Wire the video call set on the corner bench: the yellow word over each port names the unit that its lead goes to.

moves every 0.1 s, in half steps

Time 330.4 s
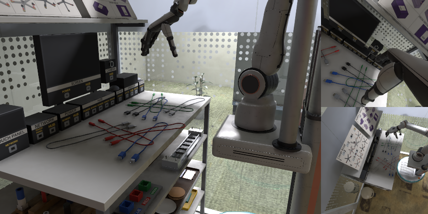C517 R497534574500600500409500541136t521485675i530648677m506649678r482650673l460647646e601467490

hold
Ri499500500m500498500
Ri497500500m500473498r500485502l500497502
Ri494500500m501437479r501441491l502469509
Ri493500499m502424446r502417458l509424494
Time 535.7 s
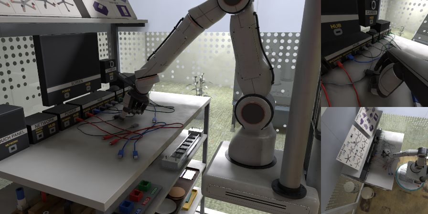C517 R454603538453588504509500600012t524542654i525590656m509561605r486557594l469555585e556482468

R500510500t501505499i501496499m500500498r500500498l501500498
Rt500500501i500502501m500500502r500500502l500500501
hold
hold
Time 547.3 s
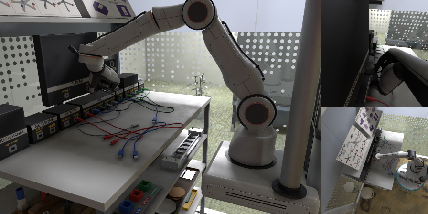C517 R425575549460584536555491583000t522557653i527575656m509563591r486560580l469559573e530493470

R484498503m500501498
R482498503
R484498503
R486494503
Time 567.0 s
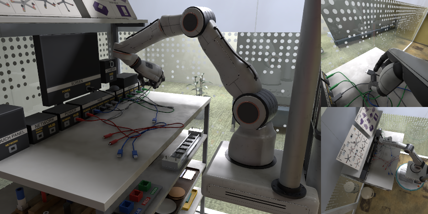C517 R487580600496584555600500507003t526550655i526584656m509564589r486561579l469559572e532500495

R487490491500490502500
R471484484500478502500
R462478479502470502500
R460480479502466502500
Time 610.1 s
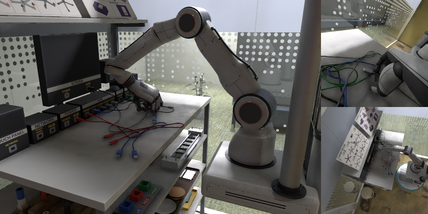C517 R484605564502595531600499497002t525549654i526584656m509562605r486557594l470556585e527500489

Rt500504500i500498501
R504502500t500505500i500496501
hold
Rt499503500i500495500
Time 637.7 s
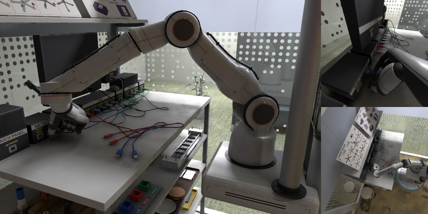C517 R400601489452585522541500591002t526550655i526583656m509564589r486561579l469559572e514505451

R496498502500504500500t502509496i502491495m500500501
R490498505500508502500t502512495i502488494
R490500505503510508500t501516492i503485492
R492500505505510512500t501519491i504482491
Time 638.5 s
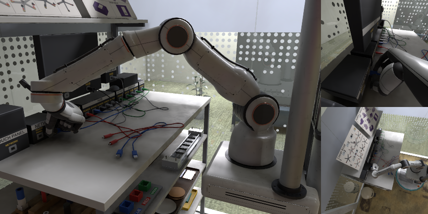C517 R398600490455586525549500587000t521552654i527583657m509564589r486561579l469559572e510510451

R494498504498500496500
R496502504503498510500
R494502502505498510500
hold
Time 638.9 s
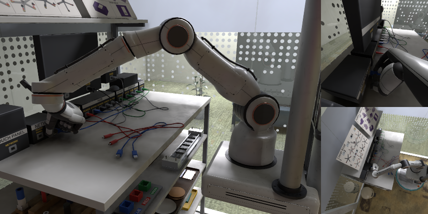C517 R397601490454585526548500587000t521552654i526584657m509564589r486561579l469559572e510510451

hold
hold
R498498502t504514493i503485492
R502498502t501500500i500499500
R504498500t500499500i500501500
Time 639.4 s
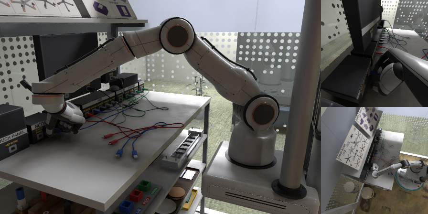C517 R397600490454585526548500588000t521552654i526583657m509564589r486561579l469559572e510509451

Rt499498500i499502500
R512500497t500498500i500502500
R520500495t500497500i500502500
R524500494498506496500t500497500i500503500
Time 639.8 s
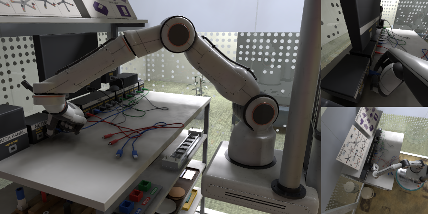C517 R399601489454585525548500588005t520549654i526587657m509564589r486561579l469559572e511508451

R524500494495512492500i499502500m500500501r500500501l500500501
R518502495495514492500t502498500i499500499m500499507r500499502l500499502
R514502495498510494500t503499501m500499508r500497509l501497507
R508502497498506496500t503499501m500500508r500498506l501498504
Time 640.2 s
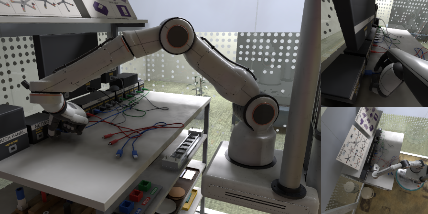C517 R403601488459587527555500584007t521547654i525588657m509563593r486560581l469558574e510510450

Rm500500508r500496506l501498507
Rm500500503r500498505l501499506
Rt501500500m500500503
Rt501503500i500497500m500499505r500501505l501500503
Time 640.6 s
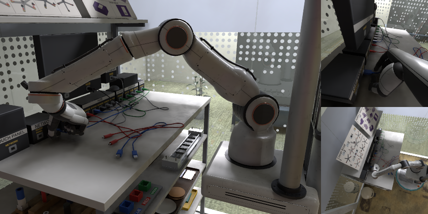C517 R403602488461588527556500583008t523546655i525588656m509563601r486556590l470555583e509510450

R500498504t501505500i501495500r500501503
R500498506
R500498506t500503500i501495500
Rt500498500i500495500
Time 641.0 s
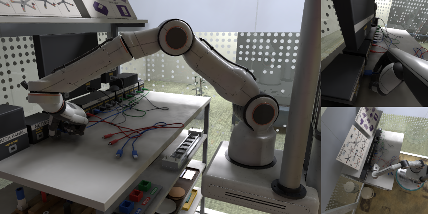C517 R403602488461588527556500583001t524550655i526583657m509562606r486557594l470556585e509510451

Ri500495500
Ri500495500
R502498500i501495500
Rt500503499i500499499
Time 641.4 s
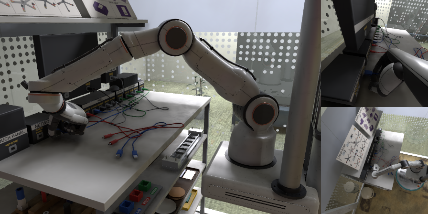C517 R403602489461588527556500583000t524548655i526577657m509562606r486557594l470556585e509510451

R500498498t501508497i501494496m500500497r500501498l500500498
R496496498t501514495i502489494m500499495r500500496l500500496
R496496500t502517493i503485492r500500496l501500496
R494496502m500500495r500500496l501501496
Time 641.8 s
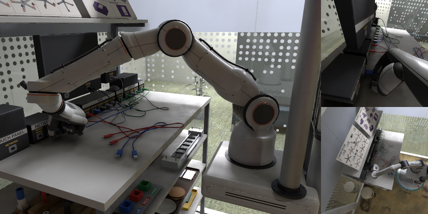C517 R402602488461588527556500583000t524550655i526577657m509561602r486557591l470556582e509511450

R492496505t502517492i503485491m500500495r500500496l501501496
R490496507r500500496
R489496509m500500496r500501496l500501497
R487494509m500500496r499501496l500501497
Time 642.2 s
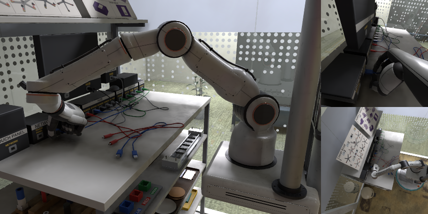C517 R402602488461588526556500583000t524552654i529577657m509561597r486557586l470557577e508512450

R485494511
R481494511m500501496r499501497l500501497
R479494511
R479492513m500501497r500502498l500501498
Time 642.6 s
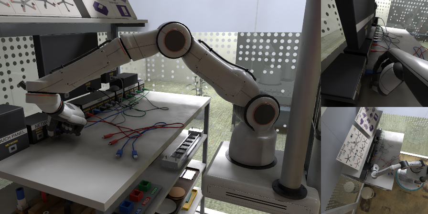C517 R401602488461588526557501582000t523552654i529578657m509562591r486558581l469558573e507512450

Ri501483491m500502498r500502498l500501499
hold
hold
hold
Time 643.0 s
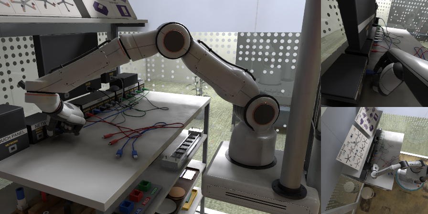C517 R401602488461588526557500582000t521552654i526578657m509564589r486560580l469559572e507513451

R494496504t505515493i503484491r500501499
R504498500t504509495i502491494m500500503r500500502l501499502
R504498500t502499499i499503498m500497510r500499505l501498503
R504494500t500491500i496512499m499499510r500497512l501497510
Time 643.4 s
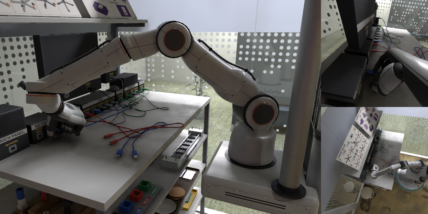C517 R401602488460588527556500583000t523552654i527578656m509563593r486560582l469558574e508512450

R510496497t501490501i498514500m499500509l501498506
R518494495i497511501m500500508
R524486492i498504500m500499506r500500503l500500502
R530472492i499500500m500500503l501499503
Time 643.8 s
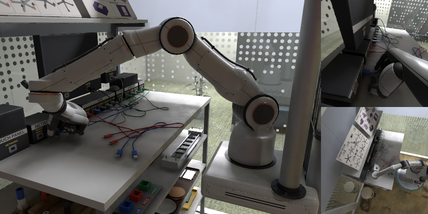C517 R405600486461588527556500583014t524542655i524592656m509562605r486557593l469556582e510509450

R540456503m500500501r500500502l500500502
R550446523t500501500l500500502
R556450552i500499500
R555462576
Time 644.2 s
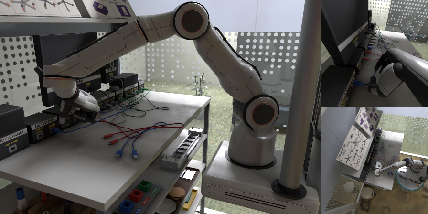C517 R414591491460588527556500583013t524542655i524592657m509562605r486557594l469556584e520499453

R554468588500500500500
R554468590
R556468588502502500500
R556468586
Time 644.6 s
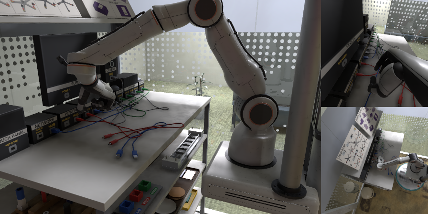C517 R427584512460588526556500583013t524542655i524592657m509562605r486557594l469556584e531491459

R556466588
R556466588502500502500
R554468588
R556468588
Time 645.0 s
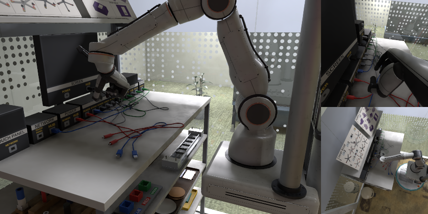C517 R438577532459587526555501583013t524542655i524592657m509562605r486557594l469556584e543486464

R556468588502502500500
R554468586
R554468586
R554466588
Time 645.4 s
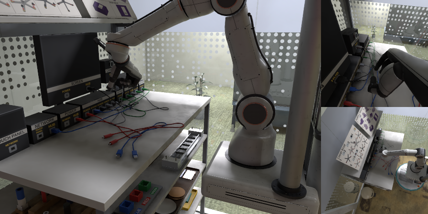C517 R450571551459587527555501583013t524542655i524592657m509562605r486557594l469556584e551483467

R556468588
R554468586502502502500
R554468588
R550468587
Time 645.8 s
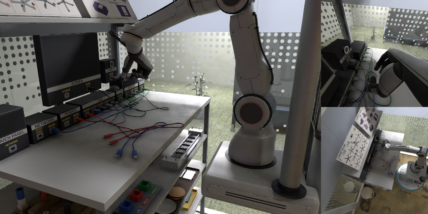C517 R462564570458587527556501583013t524542655i524592657m509562605r486557594l469556584e557482469

R530474586
R500482582
R456496565
R421508548
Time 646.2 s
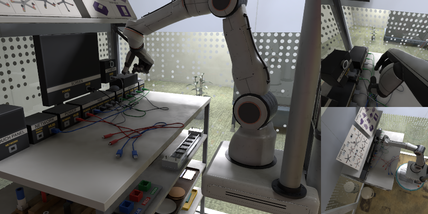C517 R459561586459587527556501583013t524542655i524592657m509562605r486557594l469556584e552484476

R412522536
R426532529
R455538517
R482536505
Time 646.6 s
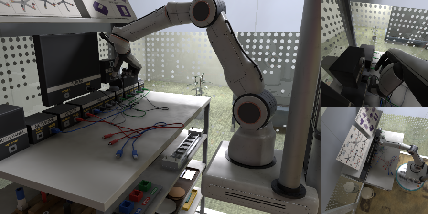C517 R446568591460587527556500583013t524542655i524592657m509562605r486557594l469556584e539492485

R496522498
hold
hold
hold
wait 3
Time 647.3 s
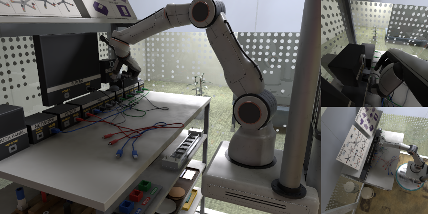C517 R445571591459587528556500583013t524542655i524592657m509562605r486557594l469556584e538492485

R500500498
hold
hold
hold
R502492500t500501499i500498499l501500500
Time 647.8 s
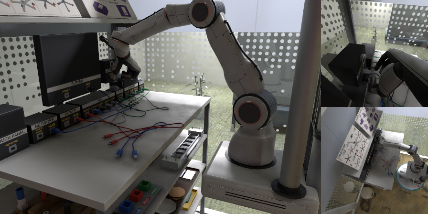C517 R445571591459587528556500583013t524542655i524592657m509562605r486557594l469556584e538492485

R504486500t501506497i501494497m500500497r500500497l501500498
R506472498t500501499i500498499m500501500r500500499l501500500
R514462493500498500500t501506498i501494498m500500497r500500497l500500498
R533464484500490500500t500499501i500500501m500500502r500500501l500500501
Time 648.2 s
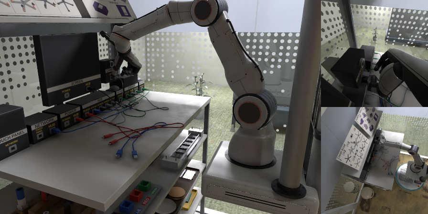C517 R447565590458587527555500584006t525547653i525586655m509562603r486557592l470556583e540491484

R552476476500480500500t500504499i501495499m500500498r500500498l500500498
R558490472500470502500t499496502i499503502m500500502r500500502l500500502
R554504470500466502500
R546516469500464500500
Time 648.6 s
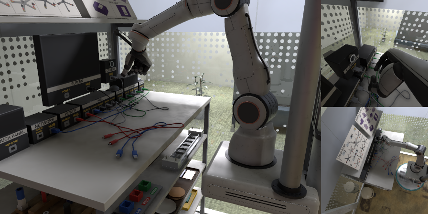C517 R458564584453586518535500594009t524545655i525589656m509561605r486557594l470556584e554484476

R544522467500464500500
R546526465498464500500
R549528460498464500500
R551528460500470500500
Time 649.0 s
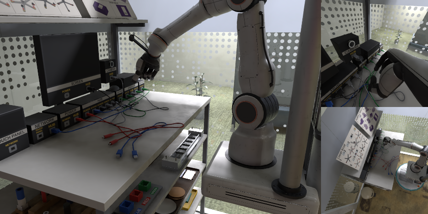C517 R467571575450586505508500600010t524544655i525589657m509561605r486557594l470556585e565480469

R551532458500476500500
R549532457498480500500
R547530459498488500500
R538524467
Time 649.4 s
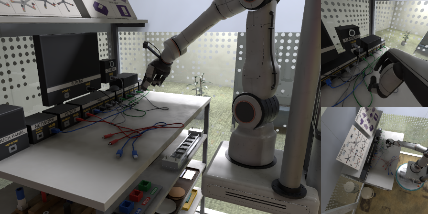C517 R476577567449586499497499600010t524544655i525589657m509562605r486557594l470556585e573479463

R519512483500498498500
R504502496
hold
R500500500498500500500
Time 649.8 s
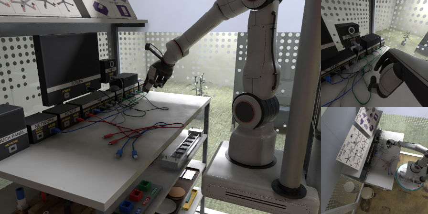C517 R479578565450586498496499600010t524544655i525589657m509561605r486557594l470556585e574479461

hold
hold
hold
B500502500
B500510500
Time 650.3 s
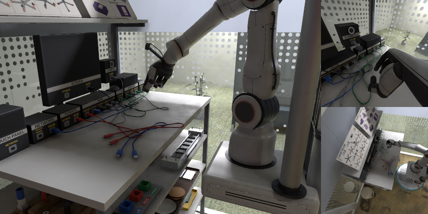C517 R479578565450586498496500600010t524544655i525589657m509562605r486557594l470556585e574479461

B500522500
B500535500
B500546499
B500554499
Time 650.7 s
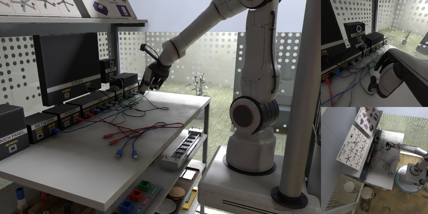C517 R473578552450586498496500600010t524544655i525589657m509562605r486557594l470556585e568479448

B500559500
B500563500
B500564499
B499563499
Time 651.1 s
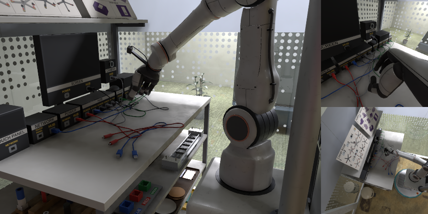C517 R464578531450586498496500600010t524544655i525589657m509562605r486557594l470556585e558479424

B499559499
B500552500
B500543500
B500532500
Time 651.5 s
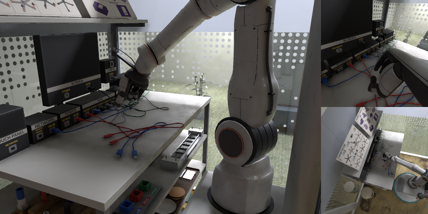C517 R454578508450586498496500600010t524544655i525589657m509562605r486557594l470556585e548479403

B500520499
hold
hold
hold
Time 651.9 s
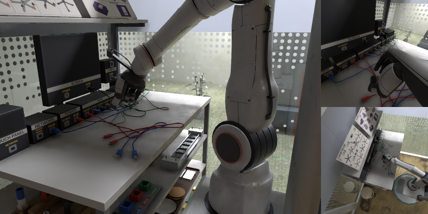C517 R451578503450586499496500600010t524544655i525589657m509562605r486557594l470556585e546479398

hold
hold
hold
hold
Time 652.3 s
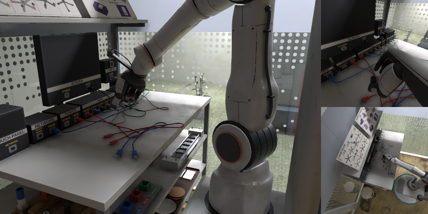C517 R451578502450586498496500600010t524544655i525589657m509562605r486557594l470556585e546479398

R503508490500492496500t500501500i500499500
R505516480501484492500
R505518480501478488500
R503516482501474486500t500501500
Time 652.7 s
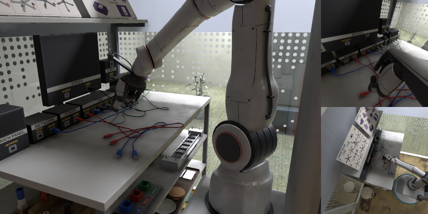C517 R452581499455589494486500599009t524545655i525588657m509561605r486557594l470556585e546479398

R503516484501470488500
R503516484503468490500
R503516486502470494500
R503516486500472498500
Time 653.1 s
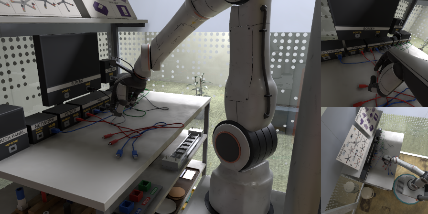C517 R453585495464592486464500593009t524545655i525588657m509561605r486557594l470556585e545479401

R503516488500470500500
R503518490498468504500
R503520490494468506500
R503522492493468511500
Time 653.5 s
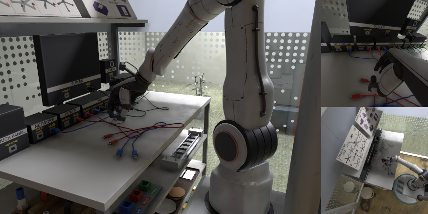C517 R453589492467592477444501583008t524545655i525588657m509561605r486557594l470556585e542480406

R501526492491468513500
R502532494491472511500
R502532496493478511500
R502520498494488506500
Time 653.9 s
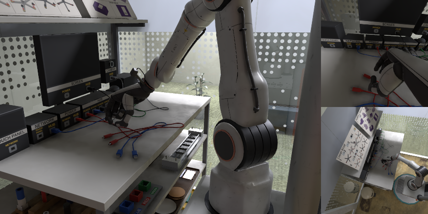C517 R453595491466587465428500569008t524545655i525588657m509561605r486557594l470556585e538482417

hold
R502498498
hold
hold
